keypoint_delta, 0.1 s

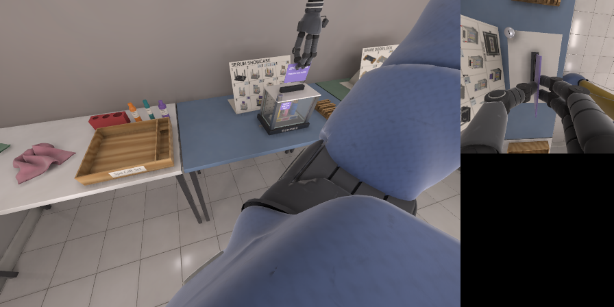R 321 261 780, 3 100 -8, 27 -9 -96, 0, tips 0 -10 176, 15 10 177, -15 10 178. Base. Head -47 48. Camera 593, 0 75 66, 100 0 0

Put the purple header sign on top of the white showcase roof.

R502515500498500500498501500t500520489i500484493m500484493 B500500500
